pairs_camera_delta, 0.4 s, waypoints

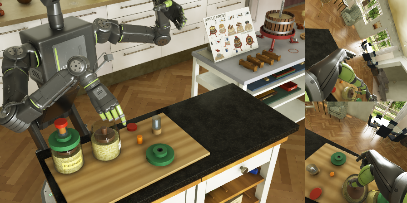R -123 53 1183, 28 69 67, 55 46 -70, 49, tips 15 3 124, 15 90 126, 6 44 74, -10 40 66, -21 40 60. L 65 -342 1326, -29 54 -79, -91 -42 5, 96, tips 15 12 123, 21 -106 124, 4 -106 125, -13 -107 122, -28 -104 102. Base. Camera 888, -2 -83 -56

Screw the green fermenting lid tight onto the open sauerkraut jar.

R: position x=+114 y=+1 z=-13 rotation rx=-5.3 ry=-8.4 rz=+2.1 grip=-1 thumb thumb_x=+0 thumb_y=+1 thumb_z=+0 index index_x=-1 index_y=+0 index_z=+0 middle middle_x=+0 middle_y=+0 middle_z=+0 little little_x=-1 little_y=+0 little_z=+0 | L: position x=-98 y=+58 z=-31 rotation rx=+1.1 ry=+6.6 rz=-4.9 | base forward=+0 left=+0 turn_left=+0.0
